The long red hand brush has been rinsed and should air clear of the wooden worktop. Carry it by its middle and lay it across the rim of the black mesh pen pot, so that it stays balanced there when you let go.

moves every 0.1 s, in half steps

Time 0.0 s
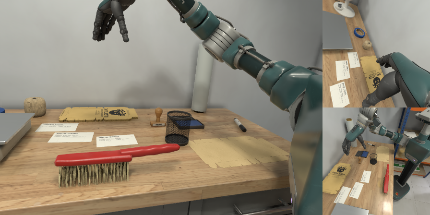C516 R460495407500600499413500550096t515488623i521606624m504606625r487607622l472604602e548491417

R501498496
R504506480500506500500t500506501i500494501m500494500r500494500l500496502
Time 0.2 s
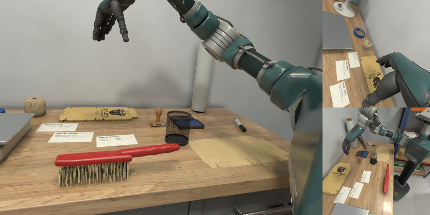C516 R460495407500600499413500550096t515488623i521605624m504606625r487606622l472604602e548491417

R509516455500514500500t500511501i500489501m500488500r500488500l500491504
R514530428502522501500t500511501i500488501m500488500r500488500
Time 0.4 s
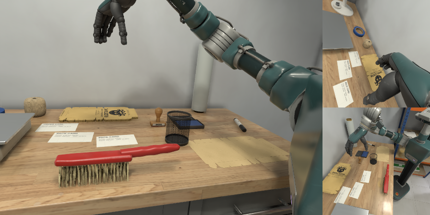C516 R462497401500600499417500555086t515496624i521596626m504598625r487598622l472598605e548491417

R518538408502526501500t500511500i500490500m500488500r500489500e492488491
R520544399500530500500t500507501i500497500m500499500r500495500l501495502e496466480
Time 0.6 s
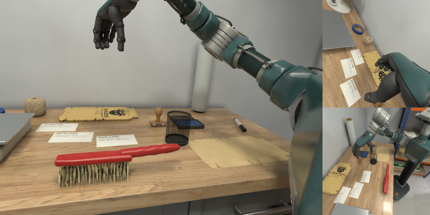C516 R463502391499600500423500563074t515502624i521591626m504591625r488591622l472595606e547490416

R520546399500530500500t501521500i500490500m500495500r500496500l501495503e498446469
R521550402500530500500t500501500i500500499m500499500e495438459
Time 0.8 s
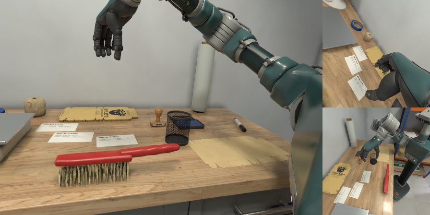C516 R466507381499600500430499572061t515512625i521586626m504590625r488590622l473592608e547484413

R519554403500532500500t500513499i500493500m500494500l500498501e489436448
R517562409500532500500t499492499i500502500m500499500e476452445
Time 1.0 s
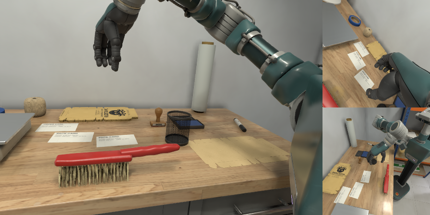C516 R468513372499600500439499579058t515514625i521585625m504588625r488589622l473591609e546477408

R516568414498532499500e467462443
R515576421498530499500t500491500i500503500e460474445
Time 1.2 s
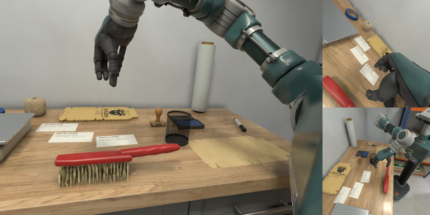C516 R470521363500600500449500586065t515507624i521587626m504588625r488589622l473591609e543473402

R513582429500530500500e456488447
R511588444500530500500e457492445
